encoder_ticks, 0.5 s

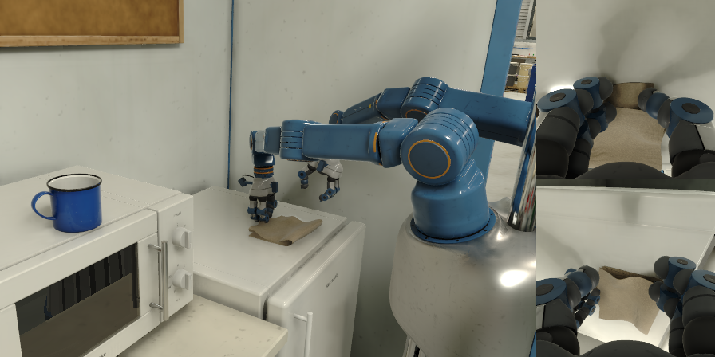R joints -47 94 -59 51 -113 -56 -44, 590 178 946, 15 27 -95, -70 -66 -29, 50, tips 0 -37 115, 16 36 117, -15 36 117. L joints 37 87 61 41 97 -82 -40, 590 337 874, -12 -4 -99, 70 -71 -5, 22, tips 0 23 116, 15 -21 118, -16 -21 118. Torso joints 290. Camera -715 722 1426, 91 -27 -31, -27 -96 5
1511,3118,1373,2624,768,1416,1552,50,0,-37,115,16,36,117,-15,36,117,2465,3034,2743,2513,3152,1120,1589,22,0,23,116,15,-21,118,-16,-21,118,290

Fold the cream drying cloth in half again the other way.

1513,3120,1373,2620,767,1414,1555,50,0,-38,115,15,36,117,-15,36,117,2421,3053,2714,2440,3136,1078,1568,3,0,16,116,15,-11,119,-16,-10,120,290
